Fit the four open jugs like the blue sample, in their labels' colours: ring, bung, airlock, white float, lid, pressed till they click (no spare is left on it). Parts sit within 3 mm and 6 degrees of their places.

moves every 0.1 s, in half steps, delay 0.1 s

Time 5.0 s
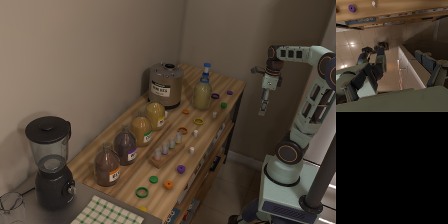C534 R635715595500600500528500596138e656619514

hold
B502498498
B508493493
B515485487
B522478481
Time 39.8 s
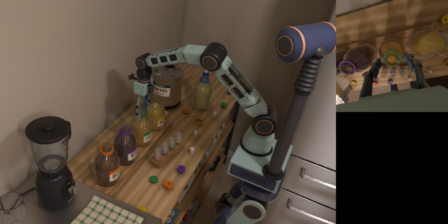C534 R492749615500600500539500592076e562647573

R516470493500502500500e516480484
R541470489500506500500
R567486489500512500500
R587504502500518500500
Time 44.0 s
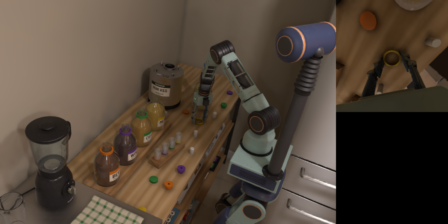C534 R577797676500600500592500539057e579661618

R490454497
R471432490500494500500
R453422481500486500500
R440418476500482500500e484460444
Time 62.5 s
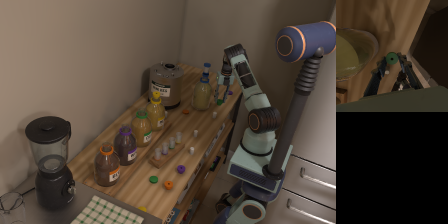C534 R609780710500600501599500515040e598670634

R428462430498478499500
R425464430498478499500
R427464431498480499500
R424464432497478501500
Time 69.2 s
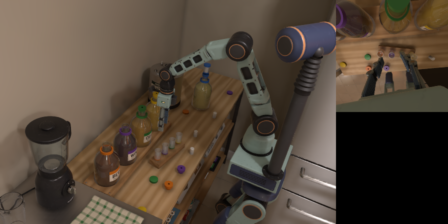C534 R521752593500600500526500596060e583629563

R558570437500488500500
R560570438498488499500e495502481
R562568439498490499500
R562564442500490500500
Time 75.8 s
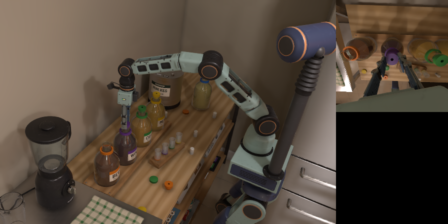C534 R475740578499600500514500599039e557650558

R500508500
R500504500
R500502500499500497521
hold
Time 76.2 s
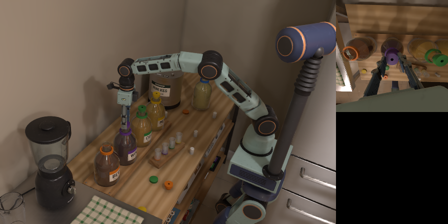C534 R475740578500600500514500599039e558649558

hold
hold
R500498500
hold
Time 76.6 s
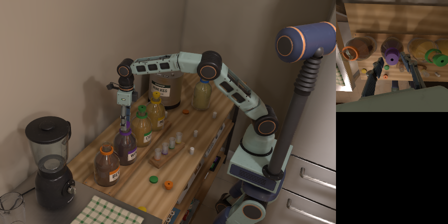C534 R475740578501600500514500599060e557650558

hold
hold
R504482500
R513464498
R536468491501496503500
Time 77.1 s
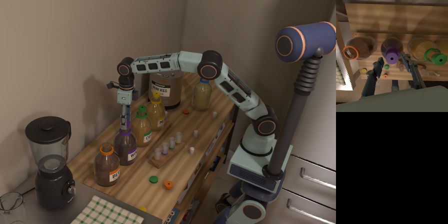C534 R475738578501600500514500599060e558649558

R559488483501492503500
R577514471501490503500
R584536464500488504500
R583556454498486503500
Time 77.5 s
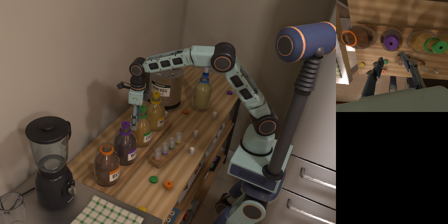C534 R488737574498600500509500600060e568639556

R574564449499486502500
R566570444501486503500
R562572442501486503500
R562572442500488504500
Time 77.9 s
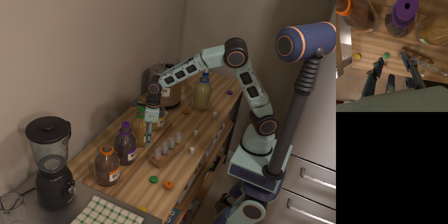C534 R504752562495600499498500600060e578632553

R560574442500488504500
R561570443501486503500
R566568444499486502500
R568566447498488503500
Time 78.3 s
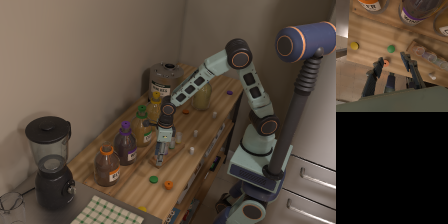C534 R517767550492600499487500599060e580631549

R562560453500490504500
R547548463
R530530473500498500500
R514516488
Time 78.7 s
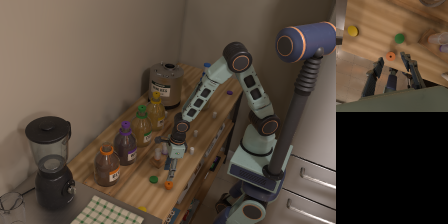C534 R529779540489599499482499598060e579632545

R508508495
hold
hold
hold
hold
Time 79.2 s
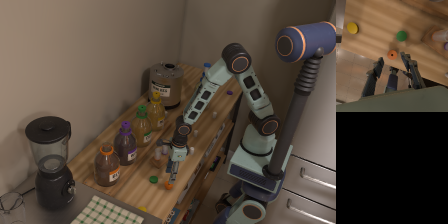C534 R530781539490599498482500598060e578633544

hold
R498524499
R498546499
R498554499
R500546500
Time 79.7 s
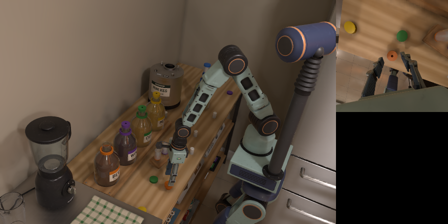C534 R530786539490599498482500598060e573636543

R500530500
R500512500500498500472
R500504500
R500502500
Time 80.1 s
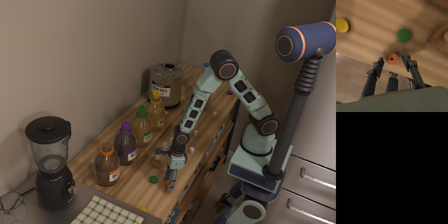C534 R530793539490599498481500598060e568641543

hold
hold
hold
hold
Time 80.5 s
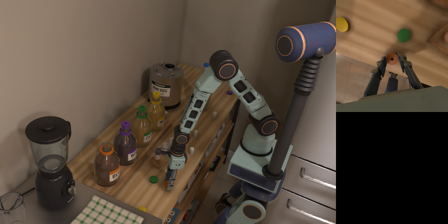C534 R530793539490599498481500598039e567641543

hold
R500500500500500500504
hold
hold
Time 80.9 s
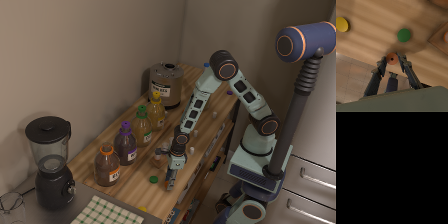C534 R530793539490599498481500598039e567641543

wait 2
R496478500
R488454500
R469436501500502500500
R447426503500504500500e537474496
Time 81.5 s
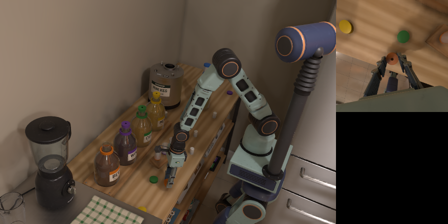C534 R529788539490599498481500598039e571638543

R431424503e528482496
R427426501500504500500
R424428504500504500500
R424430504500504500500
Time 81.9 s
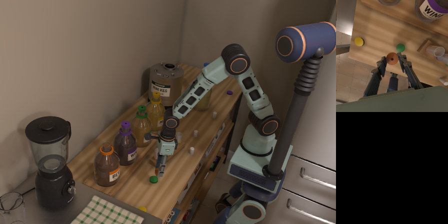C534 R515772540490599498483500599039e577634543

R424430504
R425428502499502502500
R425428502499504502500
R425428505
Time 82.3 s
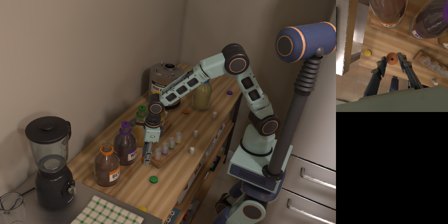C534 R499756540490600498486500599039e576634544

R424430504500504500500
R422432503
R417438502502504501500
R412444504501504503500
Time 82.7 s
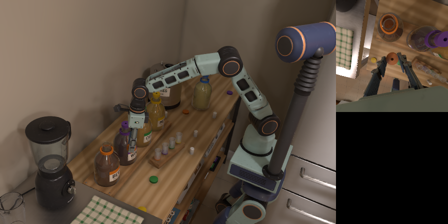C534 R483740541491600499488500599039e571638545

R410456503499504502500
R417472502
R433486503
R455494501
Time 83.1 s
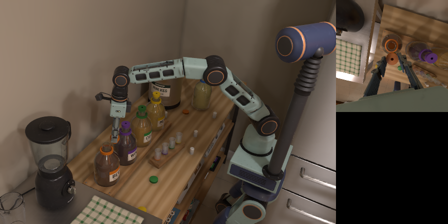C534 R464730542491600499491500600039e558650545

R477498500
R489500498
hold
hold
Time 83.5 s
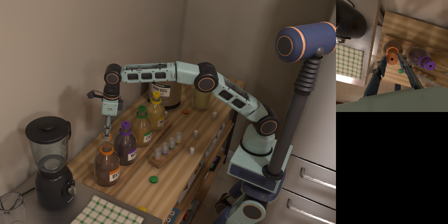C534 R458729542490599499491500600039e553657546

hold
hold
hold
R499516502
R499530502
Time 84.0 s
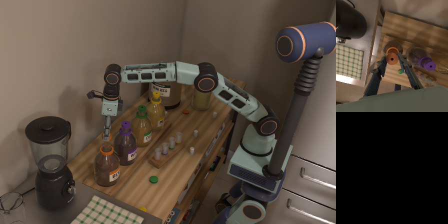C534 R458730542490599499491500600039e553657546

R498534499
R501526498
R501528498
R500530500
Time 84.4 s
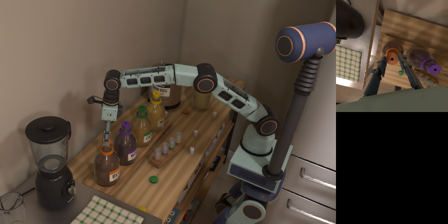C534 R458737542490599499491500600039e552658546

R500532500
R500530500
R500534500
hold
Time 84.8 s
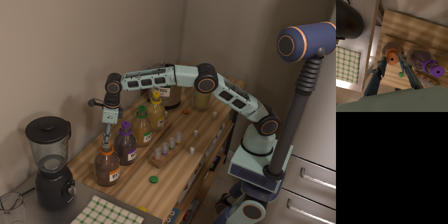C534 R458739542488599499491500600039e552658545

hold
R500538500500500496490
R500544500
R500544500
hold
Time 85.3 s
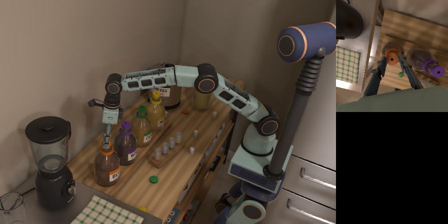C534 R458740542488599499490500600039e552658545

hold
R500526500
R500512500
R500506500
R500502500499500497521
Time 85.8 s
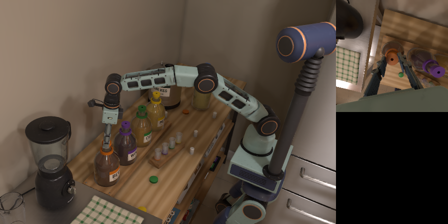C534 R458740542489599499490500600039e552658546

R500500500
hold
hold
hold
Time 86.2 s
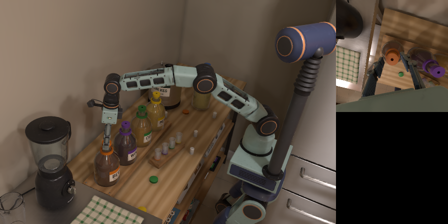C534 R458740542490599499490500600060e552658546

hold
R504484500
R513468501
R534468506502504501500e536454491
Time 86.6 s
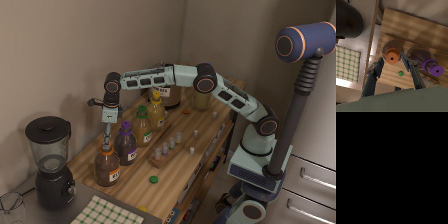C534 R458738542490599499490500600060e552658546

R555482514501506503500e553436489
R572504524501508503500e566428499
R585522536501512503500
R583534544501512503500
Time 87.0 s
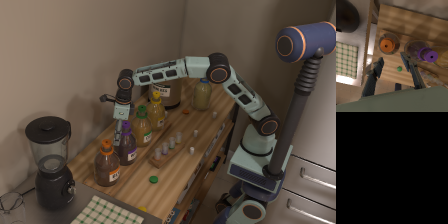C534 R471736546488599500496500600060e563645545

R579544551501512503493
R572548554501512503500
R570550558501512503500
R568550559501512503500
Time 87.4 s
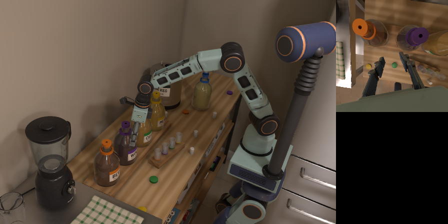C534 R488745557484599501505500600053e575634548

R568552559501512503495
R570550555501512503500
R572546552501512503500
R569544548501512503500
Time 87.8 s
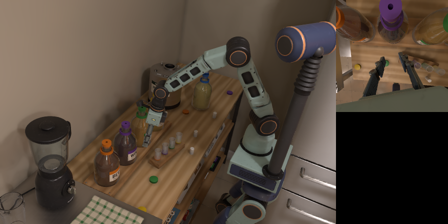C534 R503756569481598503514500599048e580630553

R561538543501508503500
R543530533502504501500
R529518522
R514510511
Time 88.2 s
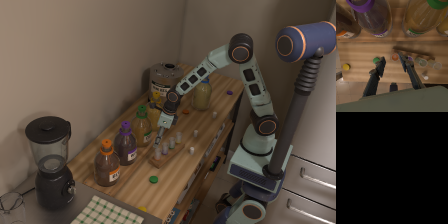C534 R514763578479598504519500598048e583628557

R506506506
hold
hold
hold
